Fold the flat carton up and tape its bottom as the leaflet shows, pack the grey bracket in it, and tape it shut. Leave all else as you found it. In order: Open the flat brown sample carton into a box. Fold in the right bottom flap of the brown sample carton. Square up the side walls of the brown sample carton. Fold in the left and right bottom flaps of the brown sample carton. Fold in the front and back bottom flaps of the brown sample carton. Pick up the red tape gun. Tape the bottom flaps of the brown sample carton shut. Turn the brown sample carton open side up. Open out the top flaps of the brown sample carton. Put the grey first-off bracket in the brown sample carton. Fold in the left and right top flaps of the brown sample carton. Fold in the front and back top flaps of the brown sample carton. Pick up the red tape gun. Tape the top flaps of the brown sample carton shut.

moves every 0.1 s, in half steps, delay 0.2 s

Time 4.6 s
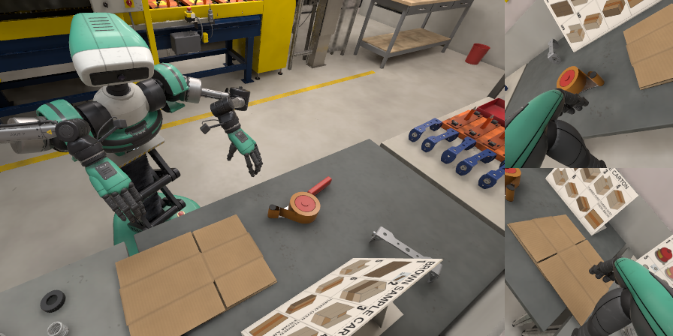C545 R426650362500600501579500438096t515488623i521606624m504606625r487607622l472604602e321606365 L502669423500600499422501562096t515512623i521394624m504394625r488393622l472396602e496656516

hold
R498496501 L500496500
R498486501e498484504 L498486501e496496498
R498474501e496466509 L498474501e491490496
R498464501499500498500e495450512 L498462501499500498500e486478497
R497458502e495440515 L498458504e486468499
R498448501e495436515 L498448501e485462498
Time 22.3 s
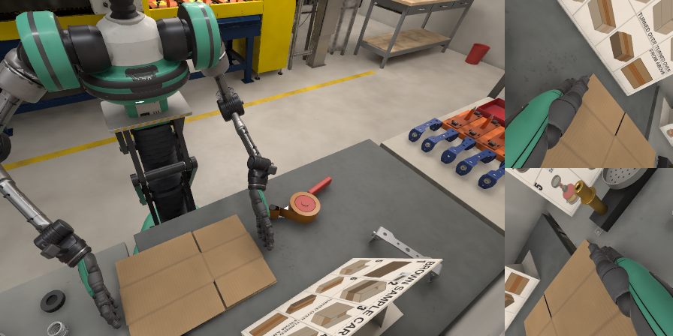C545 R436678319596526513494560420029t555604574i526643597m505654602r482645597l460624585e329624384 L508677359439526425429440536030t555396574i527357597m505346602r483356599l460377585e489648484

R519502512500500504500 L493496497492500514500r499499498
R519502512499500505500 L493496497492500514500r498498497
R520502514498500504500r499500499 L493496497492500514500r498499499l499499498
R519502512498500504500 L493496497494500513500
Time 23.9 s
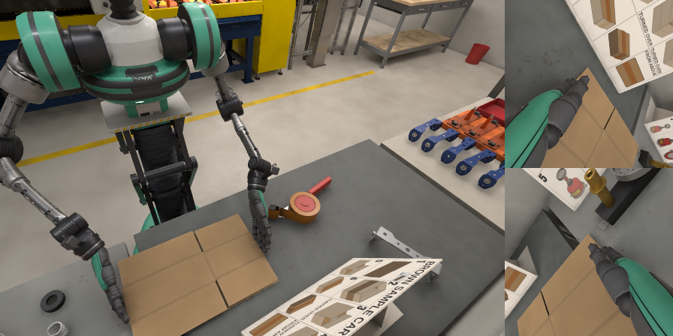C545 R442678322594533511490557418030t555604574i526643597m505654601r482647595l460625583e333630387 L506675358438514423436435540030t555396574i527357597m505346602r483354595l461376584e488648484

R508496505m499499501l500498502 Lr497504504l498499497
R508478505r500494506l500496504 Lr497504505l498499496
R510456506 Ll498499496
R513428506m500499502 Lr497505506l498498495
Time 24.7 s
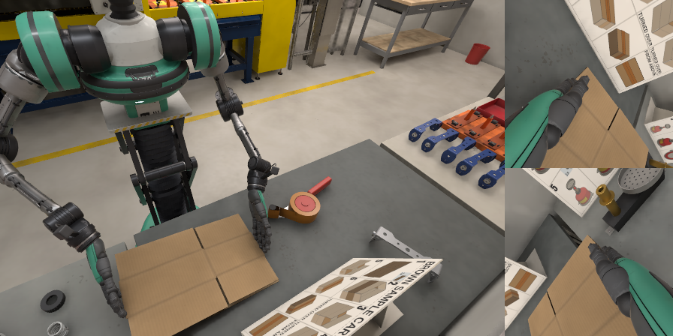C545 R442666322594533511489557418029t555604574i526643597m504652603r482646596l460623585e331627386 L506675358438514423436435540030t555396574i527357597m505346602r482352595l460374582e488648484

R527420514m499501498r500494507 L502500503492504518500r497506507l498498494
R521450511m500501499r500495506 L500502500494504513500l498498494
Rr500494507 L496504498496502509500r496508508l497497493
R508498505m501501500r500495506 Ll497497493
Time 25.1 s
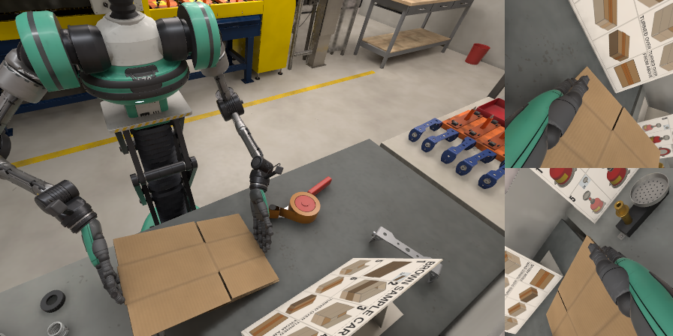C545 R446648324594533511489557418029t555604574i526643597m504652603r483645597l461623586e330624382 L507674359437506423441432543030t555396574i527357597m505346602r483352593l460373580e489648485

Rr499495506 Lr497508508l497497492
R510502506r499495505l499497503 Lr497509509l497497492
R518504510r499494506l499498502 L492504498495504512500l497497492
R527506514 L491504496491504517500l497497492
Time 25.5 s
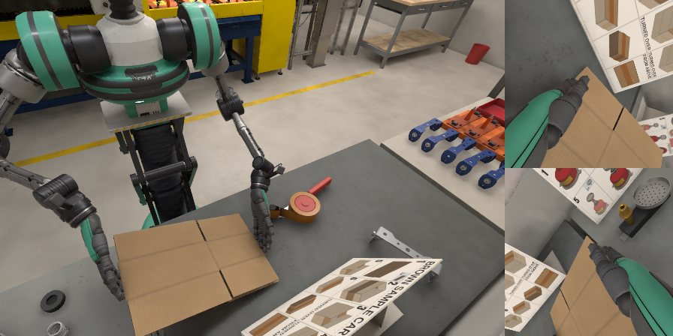C545 R446646325594533511490557418030t555604574i526643597m504654602r483645598l461622586e330624382 L508674359437505422441432543030t555396574i527357597m505346602r482352593l460373580e489648485

R535508519r499495506 L490504494491502520500r497510511l496498493
R539510523 L487504494489502521500r496512512l496498494
R542512524r498491509l499494506 L483504491488504523500r496513514l495499495
R545512525r498489512l498494507 L480506491488506523500l495500496
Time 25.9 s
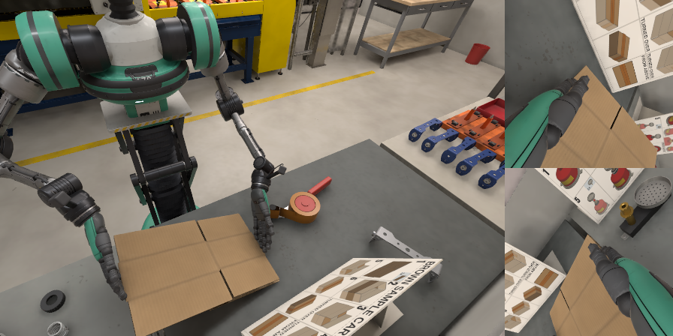C545 R448646326593534510488555418030t555604574i526643597m505654602r483648594l461625582e332625382 L508673359437500422444430545030t555396574i527357597m505346602r483351591l460372578e489648485

R547514528r498487514l498490512 L478508490488508526500r494513514l495500497
R552516532r498486516l498488515 L477508488487508529500r493515516l494501498
R548514530m499497503r498484519 L476508487l493501498
Rr498482521l498484519 L475510485490508522500l493502500
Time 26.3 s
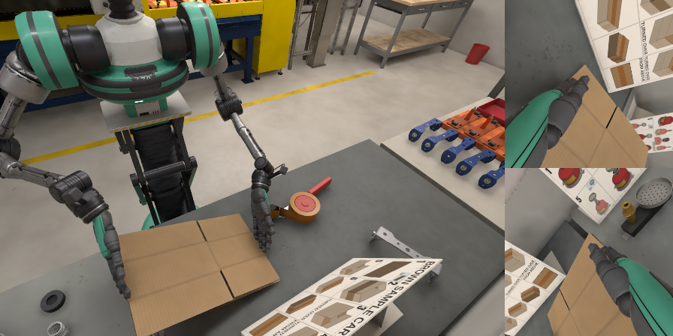C545 R451647327592538508485553416031t555604574i526643597m505656599r483652587l461630575e336628382 L509672359439494421447429547030t555396574i527357597m505346602r485350591l461369574e488648485

Rm499495505r497480523l497482521 Lr492518519l493503501
Rr497479523l497480522 Lr491519520l492504503
Rr497478524l497480522 L476510487491510524500r491520520l492504503
R545516529r498477524l497480521 L482512490484510533500r491521521l492504503
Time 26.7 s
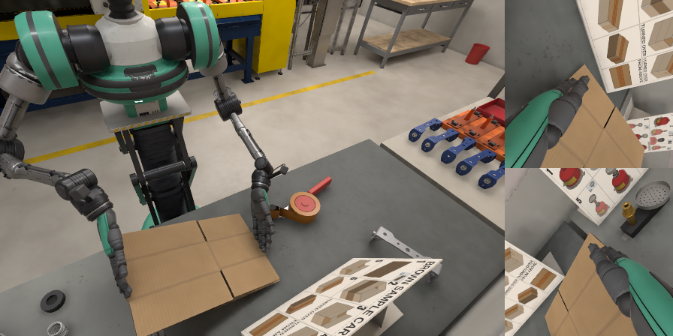C545 R452647327591540506483551416031t555604574i526643597m505656598r483653587l461631574e337629382 L509671360440491421448429547030t555396574i527357597m505346602r485350590l461369572e487648485

R552518532m500496504r498476524l497479522 L489510493480512540500r490522521l491505504
Rm500496505r498475525l497478523 L486512492481512539500r490523522l490505503
Rm500494507r498473526l497476523 Lr490524522l490505504
Rm500499501r498479517l497482514 L480510486r492523519l491503501
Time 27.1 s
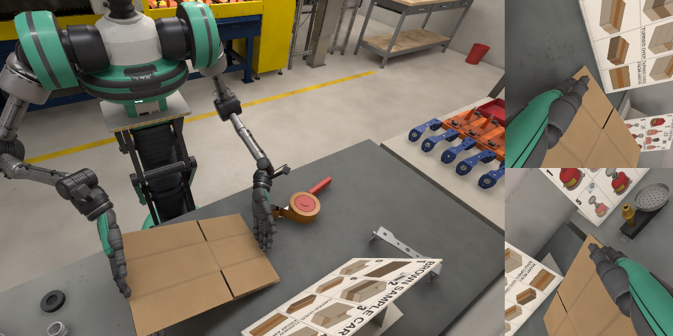C545 R452648327591541505482550415030t555604574i526643597m504655599r482651588l460629576e338630382 L511671361440486421451428549030t555396574i527357597m505346602r484351592l461370575e487648484

Rm500502498r496482513l495486509 Ll492502499
Rr497496503l500501500 L483506487493506516500r495517511l493500497
R499500498m500502498r499503498l503512492 L473506486502504499500r497510506l494498494
R494498501r499505497l504512492 L454506478511502484500r499506503l494498493
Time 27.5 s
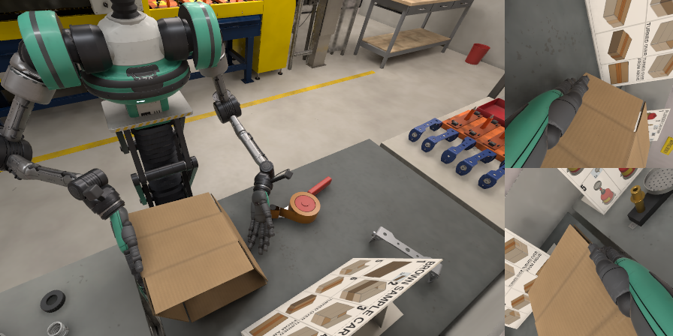C545 R458649331593535510488555418028t555604574i526643597m504651604r481627612l457606599e340632383 L509672360439478424460426554030t555396574i527357597m505346602r476371611l456378585e485649482

R496498500r500503498l502508493 L441506472515502475500r500502501l494497492
R500498500r501500499l501505495 L435506469517502474500r500498499l495496491
R515498505r502501499l500504495 L435506464511502484500r500497498l496495490
R530500515r502500500l499503496e520508498 L436506463503502498500r500495497l496495490
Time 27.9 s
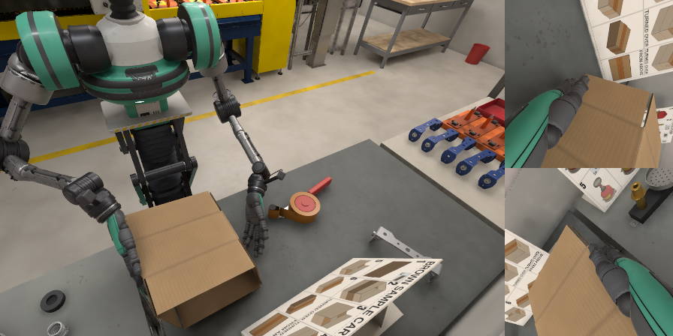C545 R457649331594532512490557419029t555604574i526643597m504653602r480636606l461618591e339631383 L503672356437490423451428549030t555396574i527357597m505346602r476375614l456378586e486649482

R545506525r501500501 L459506478492504518500r499495496l498496491
R552514529r500499501 L490506499484504533500r500496496l498497492
R552520529 L517506513481502542500r501496497l498497492
R549520527 L527508519477502544500r501498498l497497492
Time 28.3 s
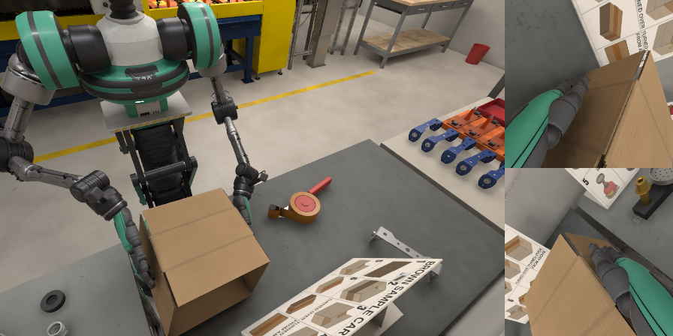C545 R462649333594532512491557419029t555604574i526643597m504653602r483642601l460622585e342633383 L493672350436497423446430547030t555396574i527357597m505346602r479365608l457373580e483650480

R543524526r499496504 L527508519476502542500r502497497l496497492e490504487
R539526523l500499502 L526510517475502540500r502498498l495497491e499502487
R538528521l500499502 L525512515477502539500t501500500r502497496l494497491e503500482
R536528521r499494507l500497504 L525514515479500538500m499500500r501498498l494497491e502500476
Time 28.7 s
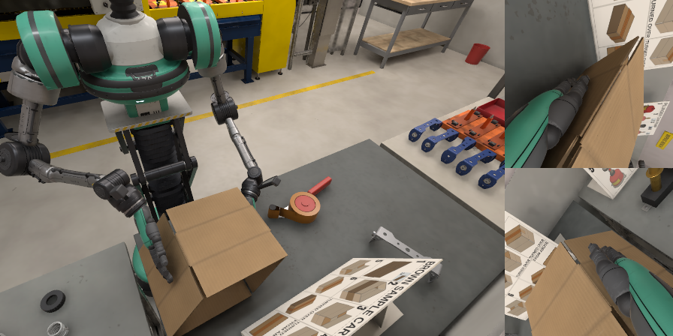C545 R470653338594532511490557418029t555604574i526643597m504653602r483646596l460625582e350637385 L499671354440471425465425557030t556396574i527357597m505346602r481357600l461374581e483650480

R516512507 L509510504490500518500t500499500l493497491e503498489
R489490493l500500499 L483504491506502490500l494497491
R472478484r498497503l499500500 L464500482518502471500i500501501r499500500l495497491
R466472478l500499500 L458500481521502464500
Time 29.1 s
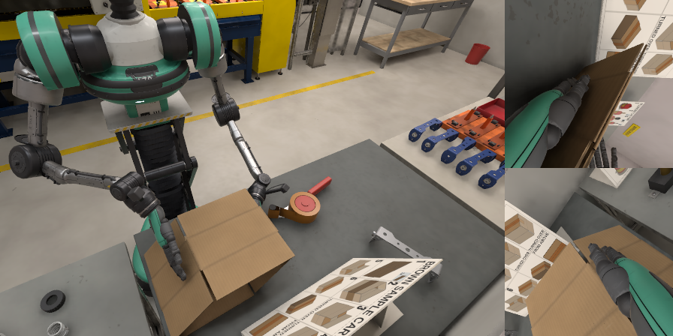C545 R476657341594532512491557419029t555604574i526643597m504653602r483643599l460623585e354640387 L504672357448452429479427565030t557396574i527356596m505345600r483353595l459375582e486649478

R463474478r499499501l500499501 L458504481521502464500m499502502r500502501l495497491
R462476476r499500500e464476482 L460506480522502466500i500501502r500502502l495497493
R457480474r500501499 L464508482520500467500m499502502l495498495
R448482468 L467508484519502470500i499500500l495498496
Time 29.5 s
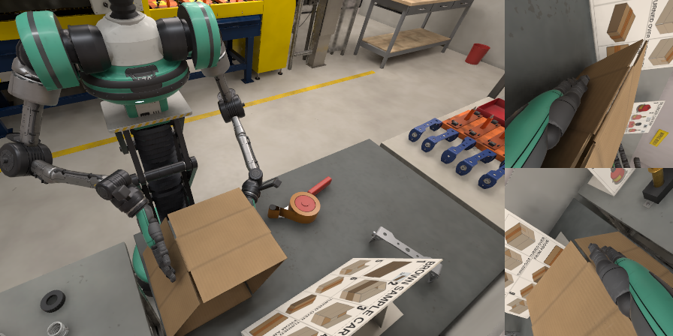C545 R470652338594531512491558419029t555604574i526643597m504653602r482642601l460622585e350637385 L497671353439474425463426556029t556396574i527357597m504346601r482354596l459375579e491647482

R432484459r501502497 L482504492515502477500i500499499l495498497
R418486451r501502497 L498498501509500488500i500499499m501500500l495498498
R430506465494500494500 L506496510499498487500m501499499l496498499
R456532489487500489500 L502494515492496479500l498499500
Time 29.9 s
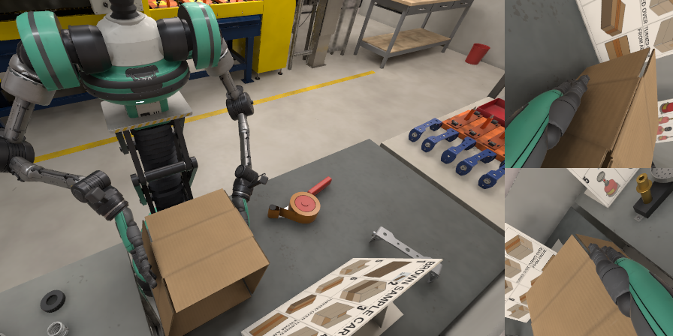C545 R459649332594531512491558419029t555604574i526643597m504653602r482643600l460622585e340631383 L491673350436496424448429548028t556396574i527357597m504348603r482355597l458375578e498644482

R479554508482500485500 L493496516491496473500l499500501
R488562514479500484500 L485496514490494471500l503501503
R491566517479500484500 L482496513489494469500l504501503
R489568516479502484500 L481498511486494469500l504502504
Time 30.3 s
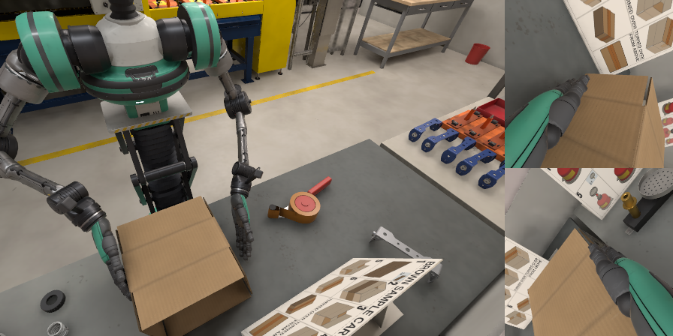C545 R448653328596526510495552415029t555604574i526643596m504653602r483644597l460622585e330628387 L491672352437503422438438548029t556396574i527356597m505347602r482355597l455373578e495645485

R490568518481502483500t499500501 L480496510486496469500l502503505
R492568518481502483500t497501501 L480498510487496470500
R495544512486502488500 L488498507492496479500l501502502
R499520505
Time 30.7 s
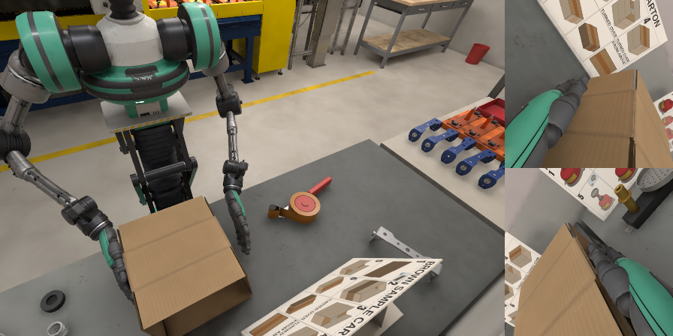C545 R446666331598517506499539408030t556603574i526643596m504653602r483644597l460622585e331635398 L488672354442509419424458550029t556396574i527356597m505347602r482355597l459375583e486648489

R500502500
hold
R500498500501500502500
R501476495509500507500 L508502498504502511500
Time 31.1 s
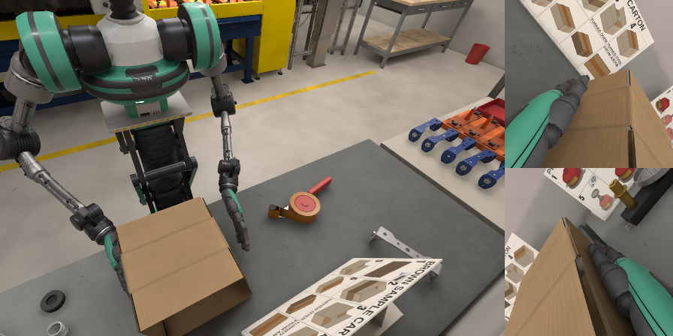C545 R446672332599511505501533406029t556604575i526643596m504653602r483644597l460622585e333638402 L487672355444512418420467550029t556396574i527356597m505347602r482355597l460378585e481649490

R505446488517500513500e480472463 L519502496509506527500
R507426484525500518500e480460447 L526502494514508536500
R507424484526500520500e485458439 L529504494515508537500
R507424484526500520500e494458439 L526504494516508539500
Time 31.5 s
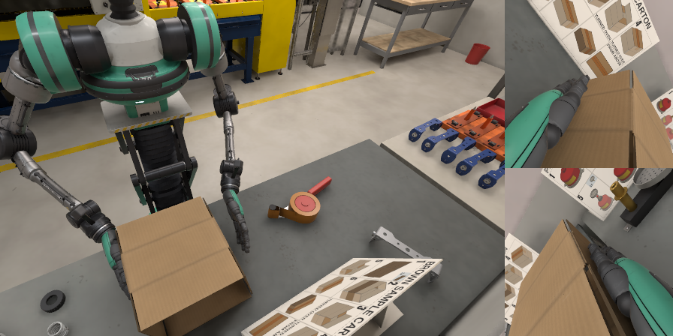C545 R446665331598517506498540408029t555604575i526643597m504653602r483644597l460622585e330633396 L489672355441508420426456550029t556396574i527356597m505347602r482355597l460377585e490647489

R508428486524500521500 L522504494515508537500
R521442499519498517500 L514502492512506528500
R539466514512498509500i501499501 L502504492507504517500
R553486527 L490504492
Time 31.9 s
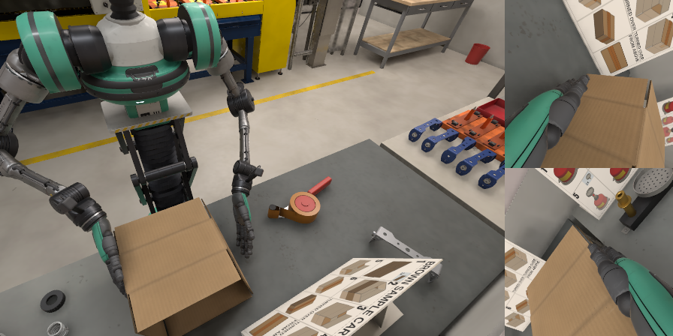C545 R447653328596528509492554416029t555604575i526643596m504653602r483644597l460622585e329627387 L493672353436501423441435548029t556396574i527356597m505347602r482355597l460377585e500643486

R562498533 L486502492501500502500
R563506535i500499502 L492502498494500510500
R560512534e551530504 L502502503489500521500r499501501
R555516530i500501500e544524504 L520502509484500528500e495502503
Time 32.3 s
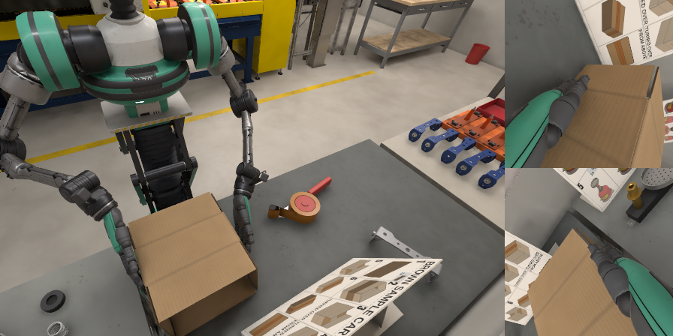C545 R457648333595531511490558419029t555604575i527643597m504653602r483644597l460622585e338631384 L492673352435499424447429547029t556396574i527356597m505347602r483354596l460377585e502642483

R549518527500500500500 L530500515483500534500r498501502e454522501
R539520523 L534500517480500537500m499501501l499499500e434532495
R532522518i500501498 L532500518479500536500l500501501
R529524518r500501500 L530504519480500533500r498503503l499500500
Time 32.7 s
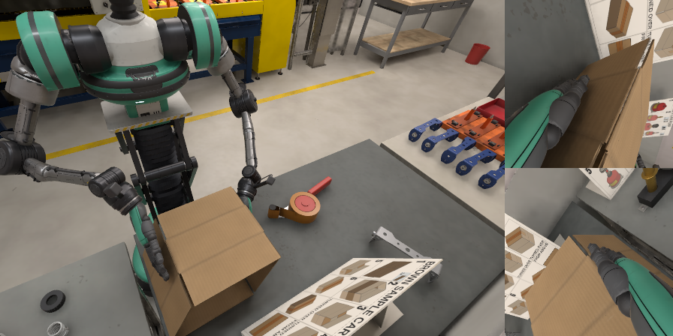C545 R468651339594531511490558419029t555604575i527644597m504653602r483645597l460623585e347637385 L495673353437481425459426553029t556396574i527356597m505346601r484356598l461378585e500643484

R528526516i500500499l501499501 L532506518480500533500r498500500
R527526514i500499501r500500501 L531506517482500532500r499503502l500499499
R524524513l500499502 L528506516483500531500r500502501
R508508505r499501499l499500501 L508500505494500510500r500501500
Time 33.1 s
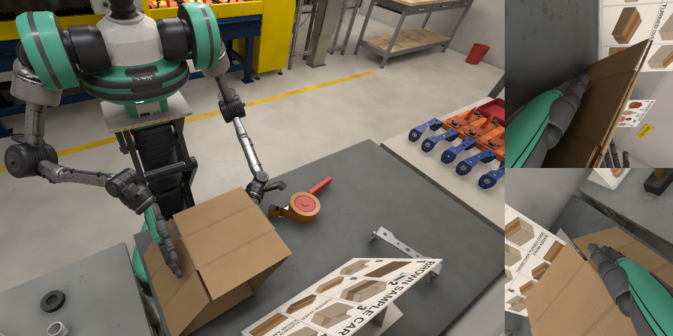C545 R474656342594531511490558419030t555604575i527644596m504653602r483646596l460623585e353640388 L502672357444457429477426563029t556396574i527356597m504347602r482356599l460377585e490648481

R488494495r498499501 L482494490508500486500m500500501r499500499
R475482485r497498501l497498502 L465490481517500469500r499501501
R470474481r498500500l497496504 L462492479521500464500
R467472480r500499500l498497503 L463494480521500464500m500503503
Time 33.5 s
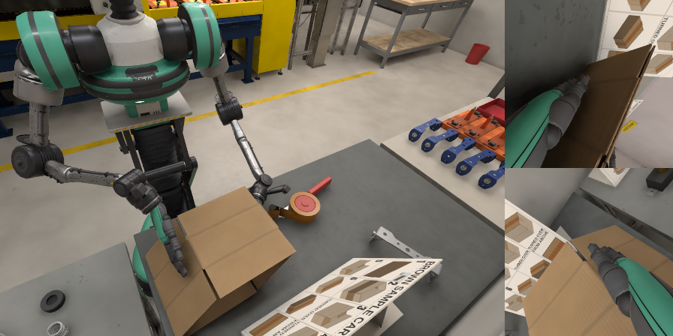C545 R475657343594532511490557419029t555604575i527643597m504653602r483646597l462623585e354640388 L503672358446453430480427565030t556396574i527356597m504346601r482355597l460377585e489648480

R465474481r500499501l498499501 L465496481521502464500m500504504r499501501
R463478480l498502497e465478484 L468498482519502465500m500502502e573466506
R462480479l499502497 L470500485517500469500m501499498r500501501
R453482472 L477500488514500473500r500498499
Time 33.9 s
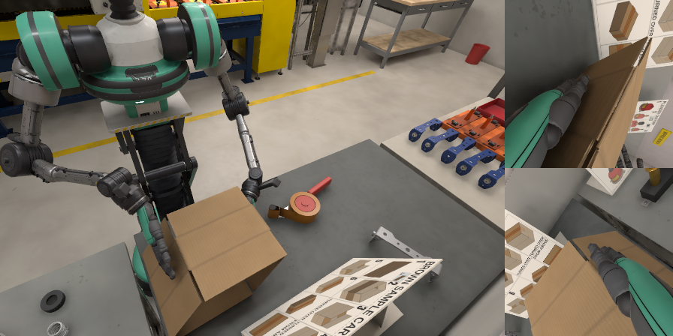C545 R469652340594531511490558419029t555604575i527643597m504653602r482644598l459621588e349638387 L496672354438475426463425555029t556396574i527356597m504347603r482356598l461377585e496645484

R435484464l501501499 L487498494511502479500e523484496
R425490461499500498500 L498494501509500483500r500499499e505496501
R431506469492500495500 L502492508501498483500m499500500r500501501
R449528484488500491500 L502494511495496480500r500500499
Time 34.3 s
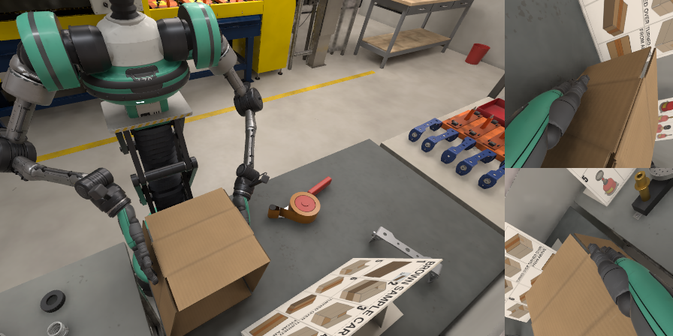C545 R460649334594531511490558419029t555604575i527643597m504653602r482644598l459623585e340632384 L492673352435495424449429548029t556396574i527356597m505347602r482355598l460377585e507640483

R469550500483500487500 L494494513489496474500
R484566512478500483500 L486496515486494469500r500499499
R491574520477500481500 L480496514485494467500
R491574520477502481500 L479498512485494467500
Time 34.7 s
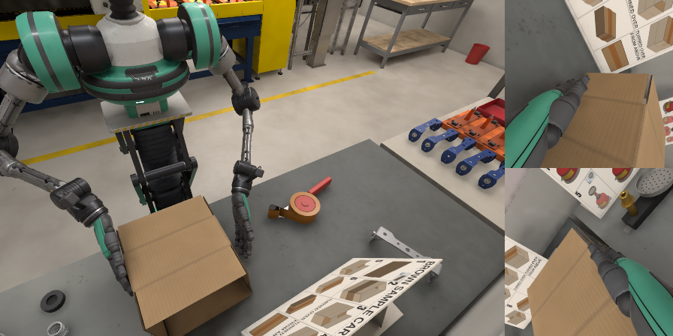C545 R448655330596525508494551414029t555604575i527643597m504653602r482644598l459623585e329630391 L491672354437504423436441549029t556396574i527356597m504347601r482355597l460377585e500643488

R491574520478502483500 L479498512487494466500
R491562517480502486500 L483498510487494470500
R494536510488502491500 L491498505493496483500
hold
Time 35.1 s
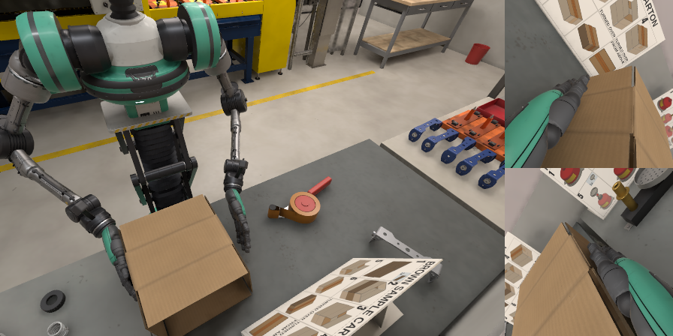C545 R446669334599514505499536407029t556604574i527643597m504653602r482644598l459623585e332638403 L488672357442511419422463551029t556396574i527356597m504347601r482355597l460377585e487647492

L500500500
R502498499
hold
hold
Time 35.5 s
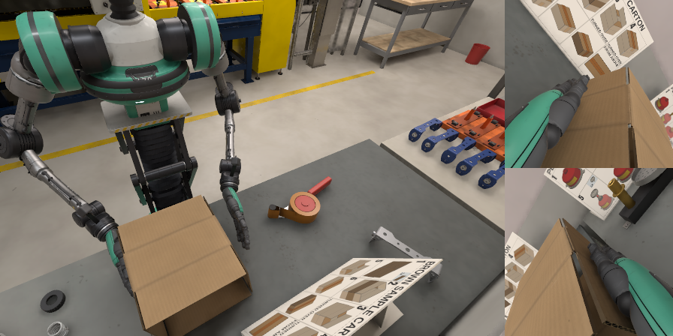C545 R446672335599512504500532405029t556604574i527643597m504653602r482644598l459623585e333639405 L487672357443512419420468551029t556396574i527356597m504347601r482355597l460377585e485648492

hold
R502498499
hold
R501498502
hold
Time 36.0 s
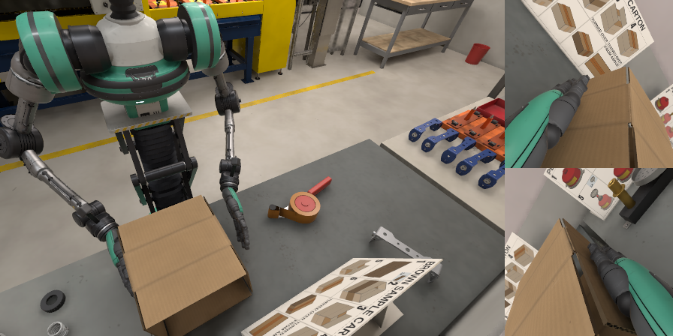C545 R446672335599512503499533405029t556604574i527643597m504653602r482644598l459623585e333639405 L487672357443511419420467551029t556396574i527356597m504347601r482355597l460377585e485648492

hold
R513494506500496500500 L474494492500498500500
R524490513 L452490482500496500500
R528492516500496500500 L450492478
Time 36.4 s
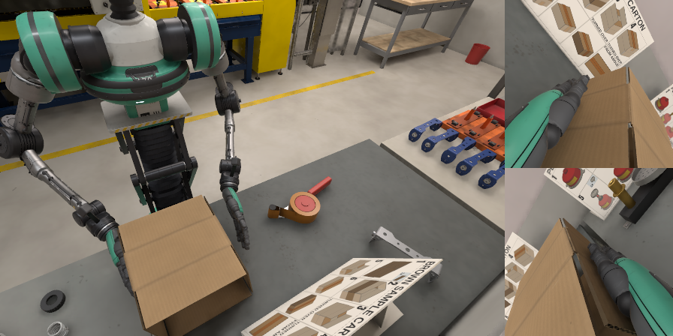C545 R446672335599512504500533405029t556604574i527643597m504653602r482644598l459623585e333639405 L487672357443512418420467551029t556396574i527356597m504347601r482355597l460377585e485648492

R524498516 L466496483
R515500510 L483498491
Rm500499502 Li500499499m500501502r500501500
Ri499499501m500499502l501499501 L493498497r500502502l500502502
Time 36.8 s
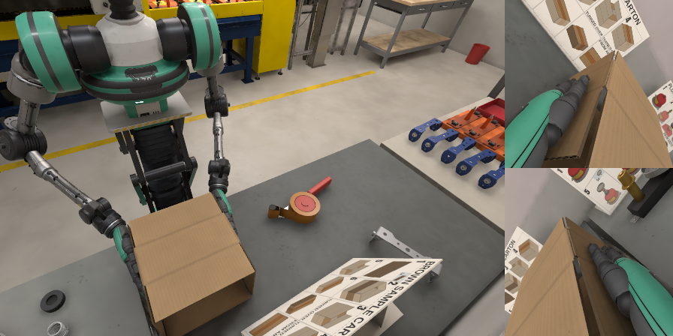C545 R451670337599512505501532405030t556604574i527644596m504654600r482646596l459624584e336640406 L479671354445512417419468549030t556396574i527356596m504346600r482353596l460376583e473650489

Rr501499502 L493498497t500500501i500501500m501501502l500502503
R505494504503498501500r501498502 L493494497501502502500i500500499
R509468504516498507500i499499502r501498502 L498468497512502509500i500499499m501501501r501502503l500503503e507500496
R513438502529498513500r500499500e479468445 L504438495526504517500t499500501i500501501m501500500r501503503l500502502e525498487
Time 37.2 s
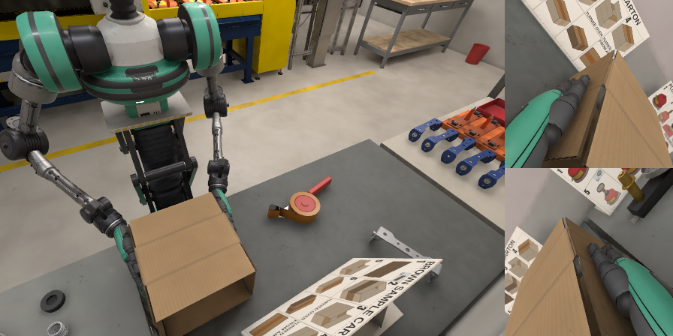C545 R451670338599513505501533406030t556604574i527644596m504655601r483646596l460623584e336640406 L479670354445513417419467548030t556396574i527356596m504345601r482354596l460376584e473650489

R517424501535496519500r500498503l500499502e482458427 L509422495534504522500r501503503l500501501e538498473
R517426501537496520500i499500500e494460422 L510426494535504523500m500501501r501503503l500503503
R518436499537496520500r500497504e508466428 L510436494534504522500t501501500r501503504
R518446499537496520500 L510444494534506522500l501503503
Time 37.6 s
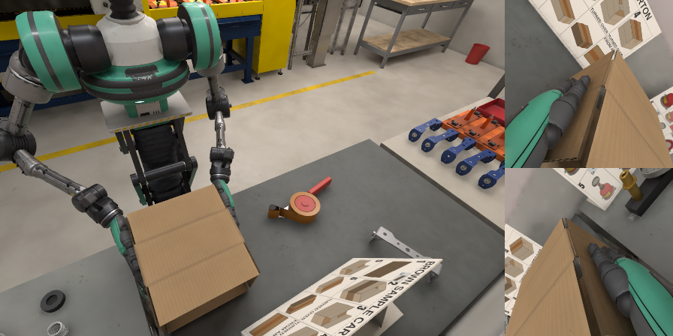C545 R453659337597521509497549413030t555604574i527644596m504655601r482646596l460624584e333636398 L480660354443521421424450541030t556396575i527356596m505345601r482354596l460376584e476650487

R518452499537496520500 L509450492534506522500t500500499l501503503
R518456499537496520500i501499501m501498502 L511456491535506523500l501503504
R520460498536496518500r500497503 L513462490535506523500t499499500m499501501e561478427
R519464496536494518500 L513466490535506523500e568470430
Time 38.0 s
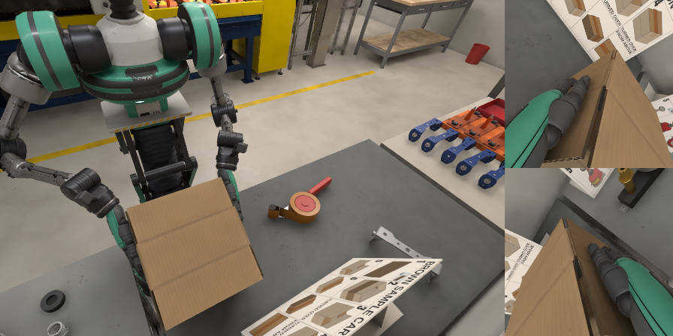C545 R455650337593532516489569429031t556604574i526645596m504655601r482646596l460623585e336630385 L483650353438532428433431527030t556397574i527357597m505346601r482355597l460377585e483650475

R521472497538496517500i500499500m500497503l500498501 L514472489536506521500m499502501l500502503
R520476495539496519500i500499501r500497503l500499500 L513476490535504523500r501503503
R520484495539496519500i500499501m500497504r500497503l500500499 L513482490535504523500t501500500m500501501r501503503l500502502e530466433
R520488495538496517500i500498502m500497504l500499500 L512488488535504523500i500501501m500500501e542460442
